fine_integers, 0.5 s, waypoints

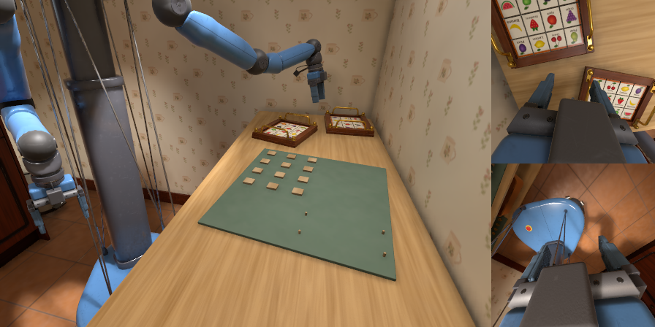R 159 -210 755, 0 0 -100, 0 -100 0, 94. L 175 868 942, 25 7 -97, 29 -96 0, 70. Base. Camera 945 -206 1233, -69 57 -44, 63 77 0
15918,-21045,75488,31412,4,3,9400,17463,86787,94228,-30445,-4487,-3972,7038,0,0,0

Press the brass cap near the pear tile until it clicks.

done
